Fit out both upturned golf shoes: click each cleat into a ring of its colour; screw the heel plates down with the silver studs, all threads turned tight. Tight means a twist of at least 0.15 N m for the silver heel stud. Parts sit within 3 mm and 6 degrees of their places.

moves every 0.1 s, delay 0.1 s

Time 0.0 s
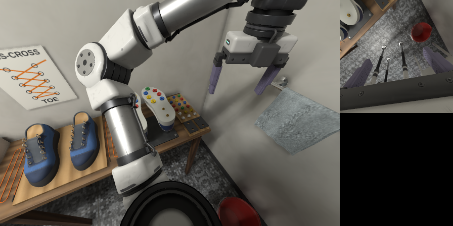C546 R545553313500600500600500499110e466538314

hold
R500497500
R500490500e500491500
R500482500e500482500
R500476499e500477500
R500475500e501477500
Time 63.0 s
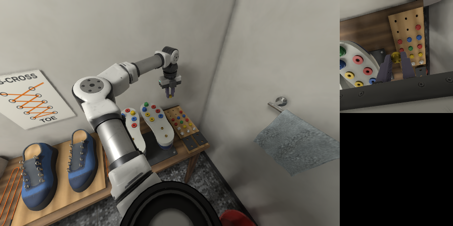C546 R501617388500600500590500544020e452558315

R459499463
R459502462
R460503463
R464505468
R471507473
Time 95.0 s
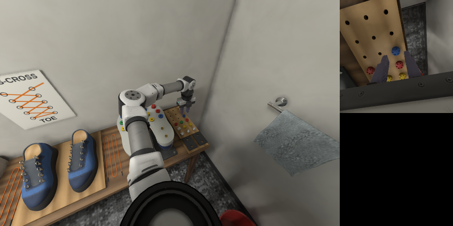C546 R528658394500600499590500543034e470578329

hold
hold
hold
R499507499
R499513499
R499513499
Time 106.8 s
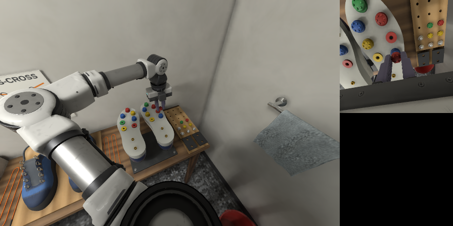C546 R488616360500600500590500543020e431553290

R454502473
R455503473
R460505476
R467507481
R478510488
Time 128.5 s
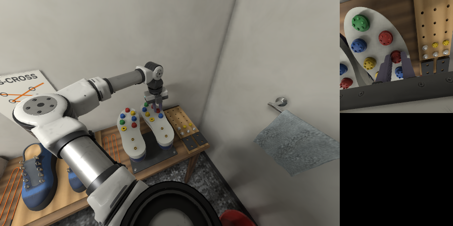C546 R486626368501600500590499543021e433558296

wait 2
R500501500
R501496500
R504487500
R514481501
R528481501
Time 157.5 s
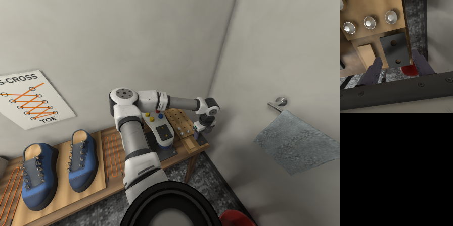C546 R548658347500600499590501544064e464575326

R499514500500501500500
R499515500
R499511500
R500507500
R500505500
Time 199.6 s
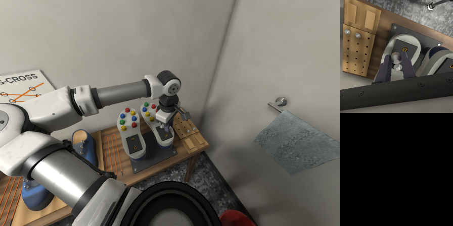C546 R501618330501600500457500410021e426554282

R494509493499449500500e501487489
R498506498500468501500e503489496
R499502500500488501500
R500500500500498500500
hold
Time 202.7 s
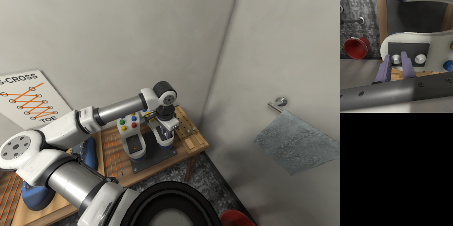C546 R499624327500600499444501583021e421576282

R500501500500555500500e500499500
R500501500500555500500e498497498
R500501500500555500500
R500501500500554500500
R500501500500554499500e500495498
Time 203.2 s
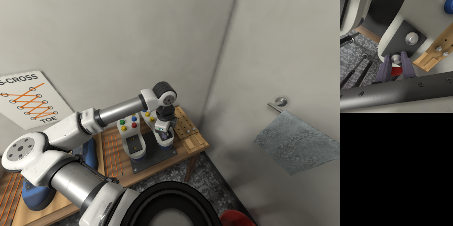C546 R499625327500600499530501595021e421578283

R500501500500554499500
R500501500500554500500
R500501500500555500500
R500501500501555499500e500493497
R500501500501554499500
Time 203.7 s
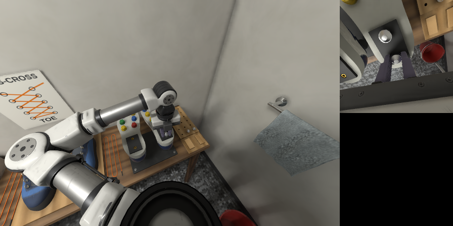C546 R499624327500600499599500517021e422580283

R500501500500554500500
R500501500500551500510
R500501500500532500509
R500501500500512500500
hold
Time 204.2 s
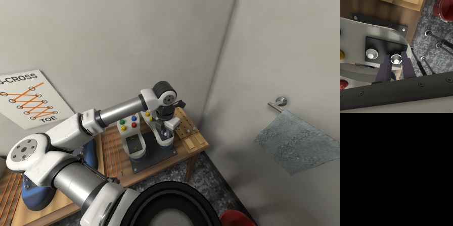C546 R499624327500600499578499438021e422580283

R500500500500496500500
R500499500500478500500
R500499500500458500500
R500500500500448500500
R499500500500447500500
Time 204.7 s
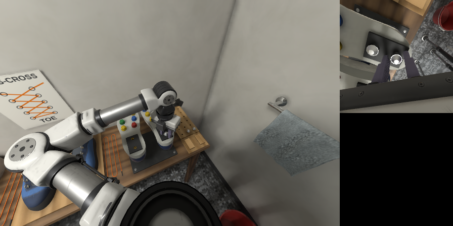C546 R499624327500600499592500461030e422578283

R499500500500447500500
R500500500500446500500
R501500500500446500500
R500500500500446500500
R500500500500446500500
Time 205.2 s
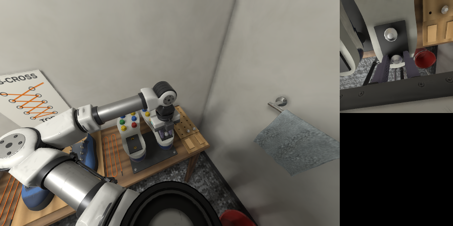C546 R499624327500600499584500555030e422571281

R500500500500447500500
R500499500500447500500e502482496
R500499500500446500500
R500500500500446500500
R500500500500446499500
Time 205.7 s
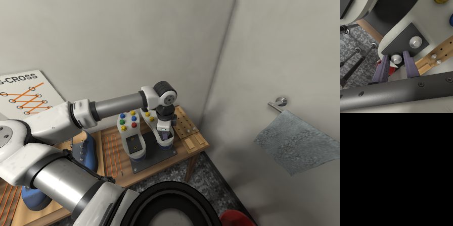C546 R499624327500600499511501599030e423562279

R500500500500446499500
R500500500500447500500
R500500500500447500500e501496499
R500500500500446500500
R500500500499446500500e499502501
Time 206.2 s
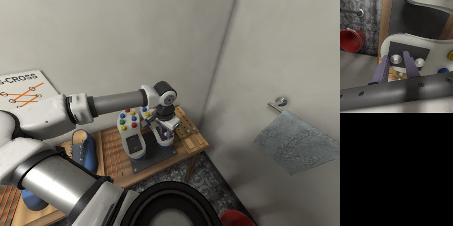C546 R499624327500600500417501556030e424555278

R500499500499446500500e499504501
R500500500500447500500
R500500500500447500500e500501500
R500500500500446501500e499502501
R500500500500450500500e501501501
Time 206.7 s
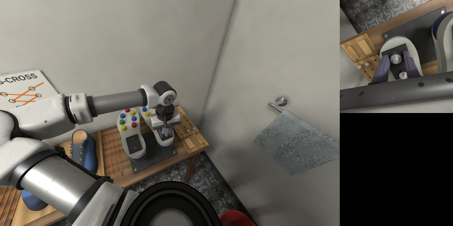C546 R499624327501600499407500462030e424554278

R500500500500468500500e500501500
R500499500500488500500
R500500500
hold
R500500500500500500482
R500500500
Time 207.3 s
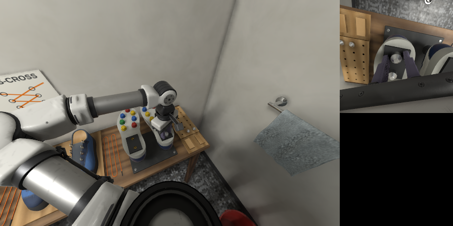C546 R499624327500600499436500423030e424555278

hold
hold
hold
hold
R500500500500504500500
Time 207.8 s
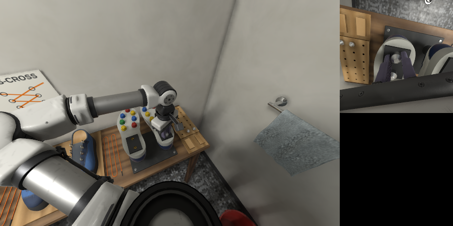C546 R499624327500600499436500423021e424555278

R500500500500522500500
R500500500500542500500
R500500499500552500500
R500500499500553500500
R500500499500553500500
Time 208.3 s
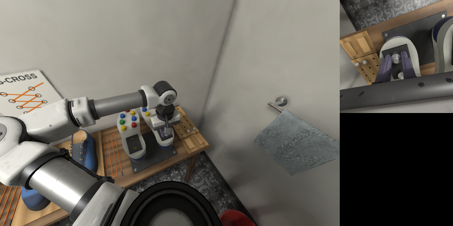C546 R499624327500600499407500464021e423559279

R500500499500554499500e496521503
R500500499500554499500
R499500499500554499500
R499500499500554499500
R499500499500554500500
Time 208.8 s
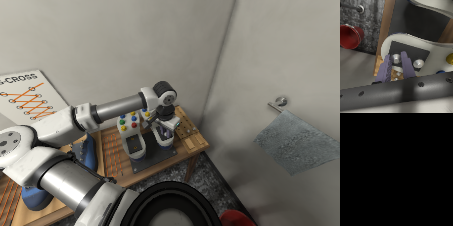C546 R499624327500600500418501558021e422569281

R499500499499553500500
R499500499499553500500
R499500500500554500500e500518504
R499500500500554500500
R499500500500554500500e501501501
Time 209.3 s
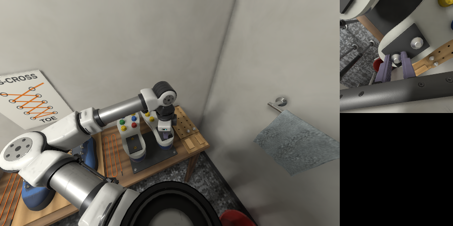C546 R499624327501600499513500599021e421577282

R499500500500554500500e501491499
R499500500500553500500
R499500500500553500500
R499500500500554500500e500499500
R499500500500554500500e499493498
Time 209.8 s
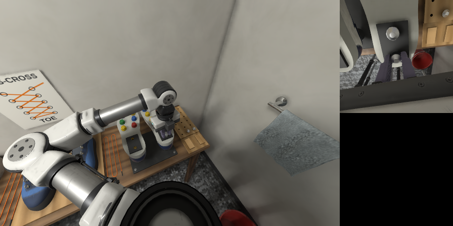C546 R499624327500600499590500544021e421578283

R499500500501554500500
R500500500501554499500
R500500500500554499500
R500500500500550499510
R500500500500532499509
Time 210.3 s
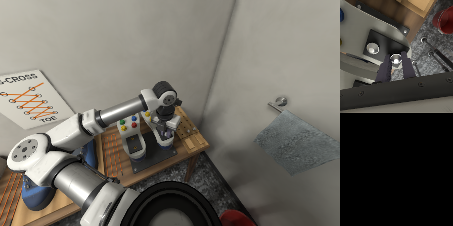C546 R499624327500600499591500458021e422580283

hold
hold
hold
hold
R500500500500496500500
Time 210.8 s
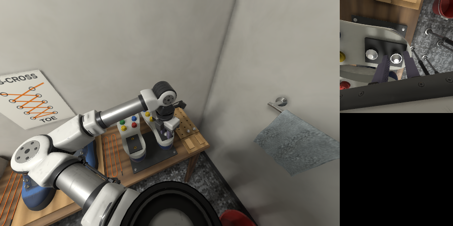C546 R499624327501600499576499434030e422582284

R500500500500478500500
R500500500500459500500
R500500500500449500500
R500500500499446500500
R500500500499446500500
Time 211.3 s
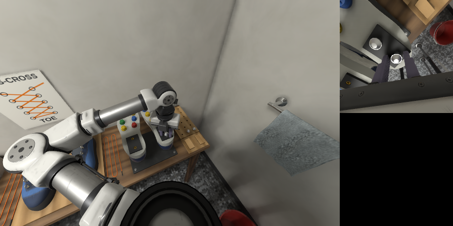C546 R499624327501600500599499488030e421579283

R500500500500446501500
R500500500500446501500
R500499500500447500500
R500499500500447500500
R500500500500446500500
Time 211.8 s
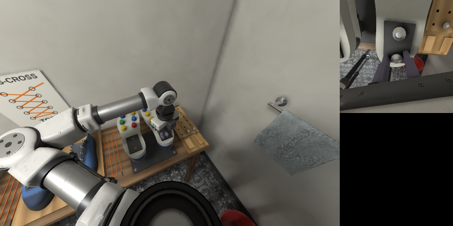C546 R499624327500600499565501576030e422571281

R500500500500446500500
R500500500500446500500
R500500500500446500500
R500500500500447500500
R500500500500447500500
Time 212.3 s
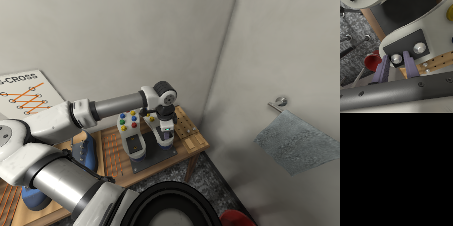C546 R499624327500600499481501598030e423562280

R500500500500446500500
R500500501500446500500
R500500500500446500500e501496499
R500500500500447500500e499501499
R500500500500447500500e500498499
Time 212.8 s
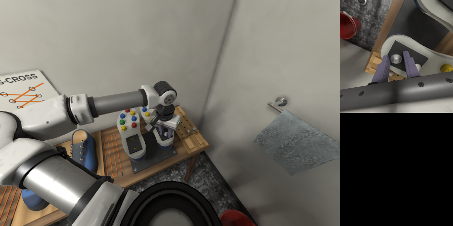C546 R499624327500600499408500538030e424555278

R500500500500446500500e500501500
R500500500500446500500
R500500500500446500500e500501500
R500499500500450500500e499504501
R500500500500468500500
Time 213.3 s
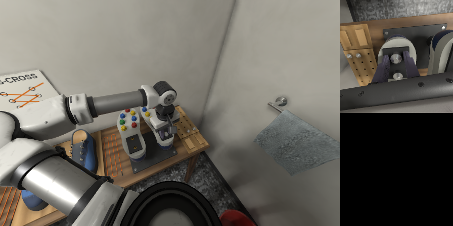C546 R499624327501600499422500437030e424554278

hold
hold
hold
R500500500500500500482
hold
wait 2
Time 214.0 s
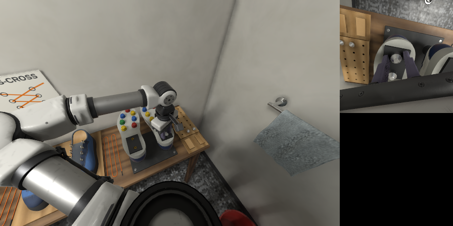C546 R499624327500600500436500423030e424555278

hold
hold
R500500500499512500500
R500500500500533500500
R500500500500548500500e496520505
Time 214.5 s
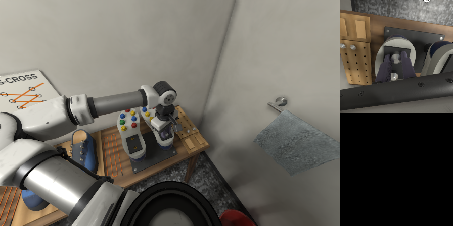C546 R499624327501600499431500427021e424555278

R500500499500553500500
R500500499500553500500
R500500499500554500500
R500500499500554500500
R499500499500554500500
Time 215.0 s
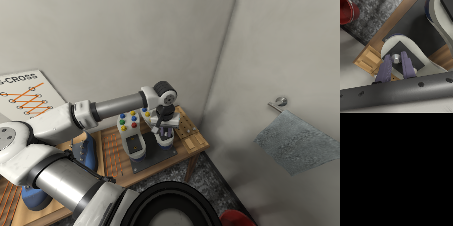C546 R499624327500600499402500522021e422565280

R499500499500554500500
R499500499500554500500
R499500499499553500500e499518504
R499500499499553500500
R499500500500554500500
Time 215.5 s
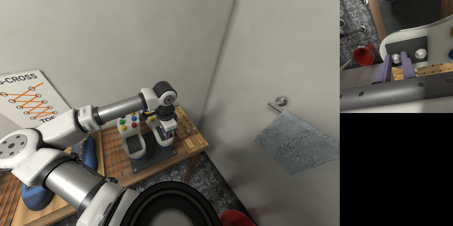C546 R499624327500600500464500593021e421573282

R499500500500554500500
R499500500500554500500
R499500500500554500500e500496499
R499501500500553500500
R499501500500553500500
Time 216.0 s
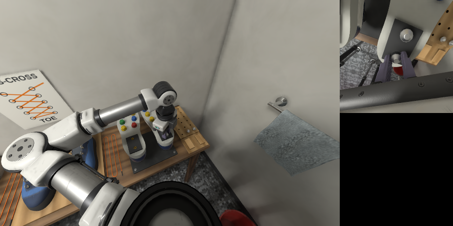C546 R499624327500600500550500586021e421578283

R499501500500554500500
R499501500500554500500e501493499
R499501500500554500500e499490497
R499501500500553500500
R499501500500553500500
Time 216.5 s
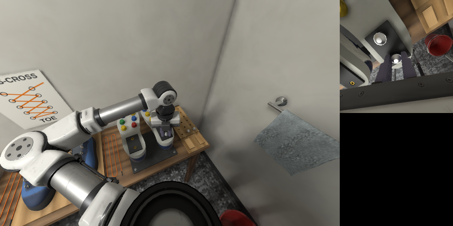C546 R499624327500600499600500496021e421577283

R500501500500554500500
R500501500500542500510
R500501500500521499509
hold
hold
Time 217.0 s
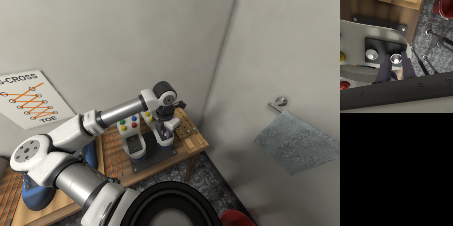C546 R499624327500600499576499434028e422582284

R500500500500500500500
hold
R500500500500488500500
R500500500500467500500
R500500500500452500500
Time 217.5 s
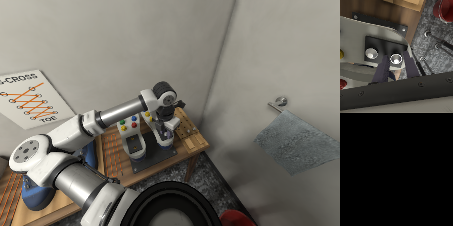C546 R499625327500600499583499445030e422581283

R500500500500447500500
R500500500500446500500
R500500500499446500500
R500500500500446500500
R500499500500447500500
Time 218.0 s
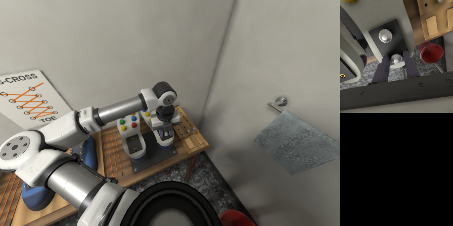C546 R499625327500600499593500537030e421575282

R500499500500447500500
R500500501500446500500
R500500500500446500500
R500500500500446500500
R500500500500446500500
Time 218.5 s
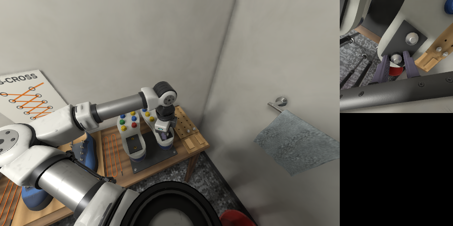C546 R499624327500600500530500595030e422567280

R500500500500447500500
R499500500500447500500
R500500500500446500500
R500500500500446500500
R500500500500446500500
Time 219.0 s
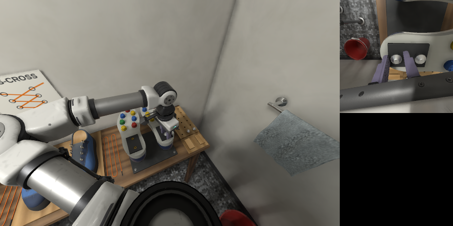C546 R499625327500600499429500571030e424558279

R500500500500446500500e500498499
R500499500500447500500
R500500500500447500500e498506501
R500500500500446500500e499505501
R501500500500446500500e501498500
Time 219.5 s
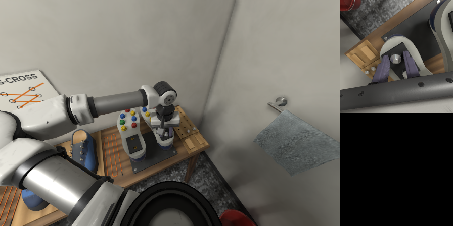C546 R499625327500600499402500481030e424555278

R500500500500446500500e500501500
R500500500500458500500e499505501
R500500500500479500500
hold
hold
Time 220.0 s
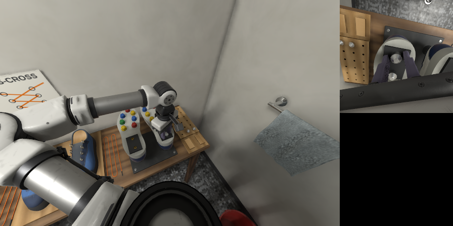C546 R499624327500600499436500423030e424556278

R500500500500501500482
hold
R500500500500500500500
hold
R500500500500503500500
R500500500500522500500
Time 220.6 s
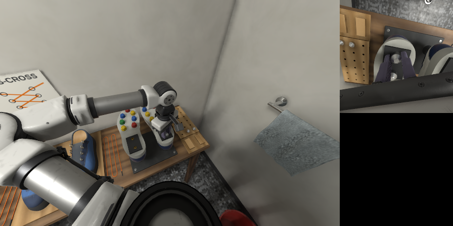C546 R499624327500600499436500423021e424556278

R500500500500542500500
R500500500500552500500
R500501500500553500500
R500501500500553500500
R500501500500554500500e497519504
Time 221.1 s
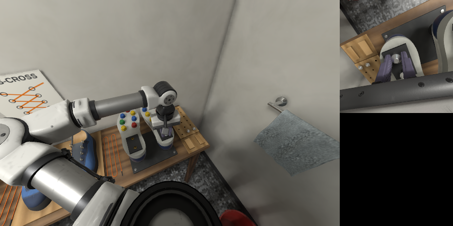C546 R499624327500600499404500473021e423562279

R499501499500554500500
R499501499500554499500
R500501499500554500500
R500501500500554500500
R499501500499553500500
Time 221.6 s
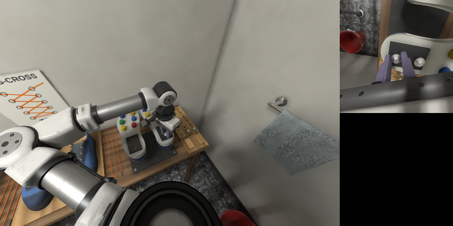C546 R499624327500600500431500573021e422570281

R499501500500553500500e499518503
R499501500500554500500
R499501500500554500500
R499501500500554500500
R499501500500554500500e500493498
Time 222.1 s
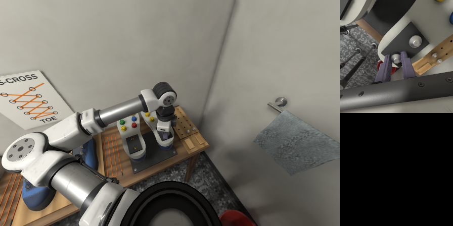C546 R499625327500600500522500597021e421579283

R499501500500553500500
R499501500500553500500
R499501500500554500500
R499501500500554500500e499494498
R499501500500554500500
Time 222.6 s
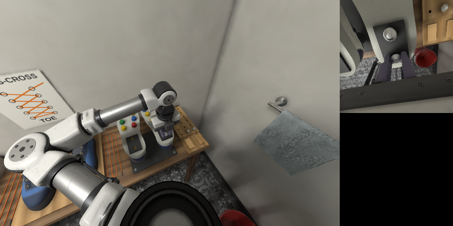C546 R499624327500600499594500535021e422580283

R500501500500554500500
R500501500500554500500
R500501500500551499510
R500501500500533500508
R500501500500513500500
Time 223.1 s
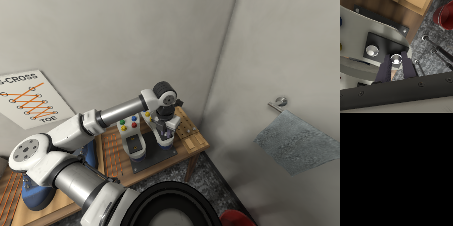C546 R499625327500600499583499444022e422581284

hold
hold
hold
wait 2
R500500500500482500500
R499500500500464500500
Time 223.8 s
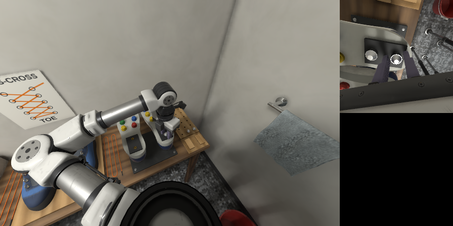C546 R499625327500600499576499435030e422582284

R499499500500456500500
R500499500500455500500
R500500500500455500500
R500501499500456500500
R500500500500456500500
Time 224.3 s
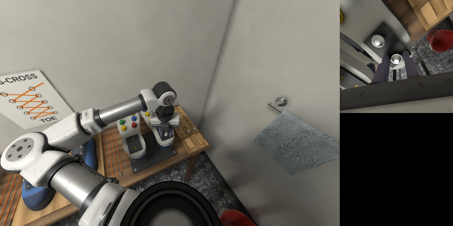C546 R499625327501600499600499496030e421577282

R500500500500459500500
R500500500500474500500
R500500500500490500500
hold
R500500500500500500482
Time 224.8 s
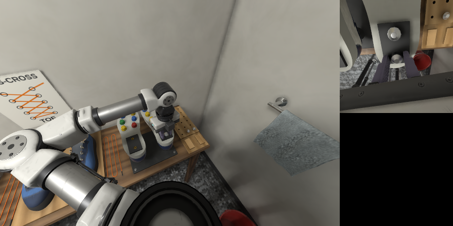C546 R499625327500600500583500556030e421573281

hold
hold
hold
hold
hold
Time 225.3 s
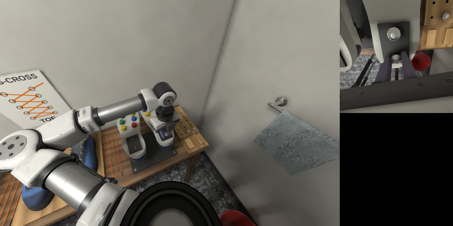C546 R499625327501600500583500556022e421573281

R500500499500503500500
R500500499500518500500
R500500500500535500500
R499500500500544500500
R499500500500546500500
R500500499500546500500
